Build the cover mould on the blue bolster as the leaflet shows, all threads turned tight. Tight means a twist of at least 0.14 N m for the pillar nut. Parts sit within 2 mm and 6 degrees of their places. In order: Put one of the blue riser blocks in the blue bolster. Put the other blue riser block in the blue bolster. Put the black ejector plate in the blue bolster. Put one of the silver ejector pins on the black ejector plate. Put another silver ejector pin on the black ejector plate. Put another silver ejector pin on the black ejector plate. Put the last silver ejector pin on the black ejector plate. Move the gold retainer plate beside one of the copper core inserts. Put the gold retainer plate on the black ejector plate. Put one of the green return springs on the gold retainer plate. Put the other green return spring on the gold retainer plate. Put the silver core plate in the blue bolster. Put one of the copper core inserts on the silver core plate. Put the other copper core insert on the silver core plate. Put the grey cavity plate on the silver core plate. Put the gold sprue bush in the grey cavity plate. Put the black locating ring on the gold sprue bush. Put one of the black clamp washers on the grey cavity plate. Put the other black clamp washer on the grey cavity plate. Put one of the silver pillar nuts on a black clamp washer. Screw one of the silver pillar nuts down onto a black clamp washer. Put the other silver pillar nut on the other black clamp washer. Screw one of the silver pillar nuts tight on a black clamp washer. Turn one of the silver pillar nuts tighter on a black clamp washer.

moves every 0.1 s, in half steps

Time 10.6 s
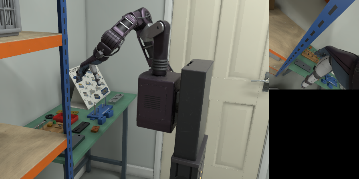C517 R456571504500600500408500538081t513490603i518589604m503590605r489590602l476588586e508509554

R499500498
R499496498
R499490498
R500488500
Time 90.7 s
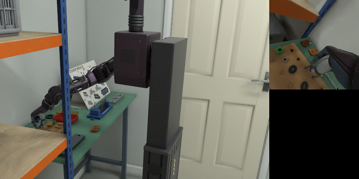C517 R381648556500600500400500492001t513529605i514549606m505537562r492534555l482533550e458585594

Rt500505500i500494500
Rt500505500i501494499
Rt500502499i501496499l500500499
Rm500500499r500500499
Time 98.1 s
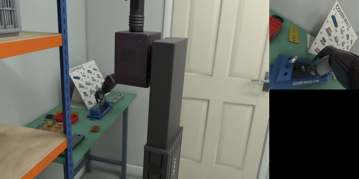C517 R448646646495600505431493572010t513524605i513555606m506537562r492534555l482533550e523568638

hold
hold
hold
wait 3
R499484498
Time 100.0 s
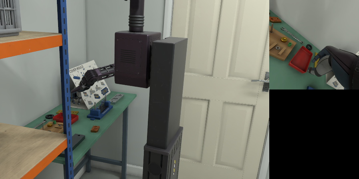C517 R417634608498600503407497537009t513524605i513555606m506537562r492534555l482533550e497576632

R429506412499472498500e425518461
R431506411499474498500e425516457
R432506413500474500500e427512454
R431506411500472500500e428508450
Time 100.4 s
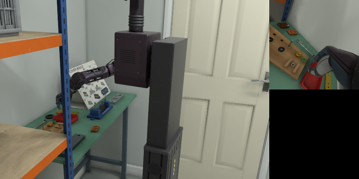C517 R403635591499600502402498520009t513524605i513555606m506537562r492534555l482533550e480580623

R432506413498472499500e430502445
R435506417498474499500e434498442
R441504425500478500500
R457506442500482500500
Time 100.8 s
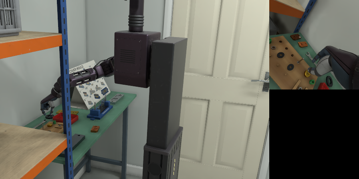C517 R387637572500600501400500498009t513524605i513555606m506537562r492534555l482533550e465580610

R472506460498488501500
R488502480
hold
hold
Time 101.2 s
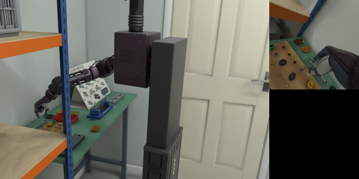C517 R383638566500600500400500492009t513524605i513555606m506537562r492534555l482533550e461580605

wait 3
R501500498
hold
R501500498
hold
R501500498
hold
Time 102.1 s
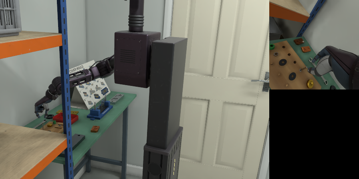C517 R383638566500600500400500493009t513524605i513555606m506537562r492534555l482533550e461580605

R501512498
R499534498
R499544498502498499500
R499542498
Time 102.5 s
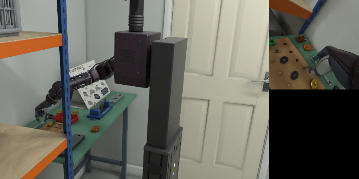C517 R383645567500600501400500492009t513524605i513555606m506537562r492534555l482533550e461582603

R501530498
hold
hold
hold
hold
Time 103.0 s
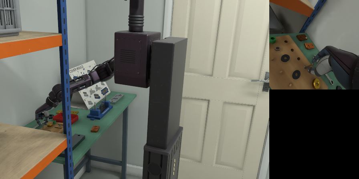C517 R383648567500600501400500492009t513524605i513555606m506537562r492534555l482533550e462584601

Rt500506500i501493500
hold
Rt500506500i501493500
Rt500505500i501493500
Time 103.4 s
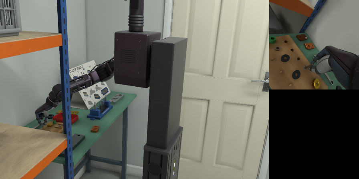C517 R383648567500600501400500492000t513530605i514548606m505537562r492534555l482533550e462584601

Rt500505500i501493499
Rt500503499i500496499
Ri500496499m500500499r500500499
Rl500500499
Rm500500498r500500498
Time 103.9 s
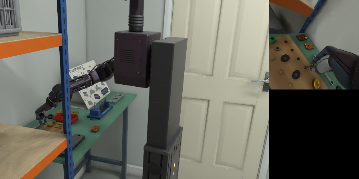C517 R383648567500600501400500492000t512531605i513546606m506537561r492534555l482533549e462584601

hold
hold
R501486498
R502472499
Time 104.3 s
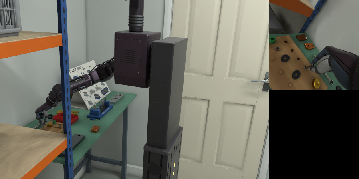C517 R383647566500600501400500492000t512530605i514545606m506537560r492534553l482533549e462584602

R512462513500506500500
R528460527500512500500e521486546
R547464549500518500500e540488561
R560468566500524500500e556492565
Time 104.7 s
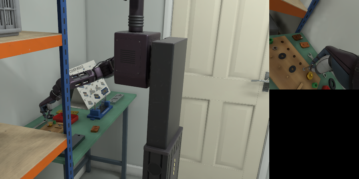C517 R388639573500600500400500500000t512530605i514545606m506537560r492534553l482533549e467581611

R569472574500526500500e566494565
R569476576500528500500e569490562
R569478574500528500500
R569476574499528498500
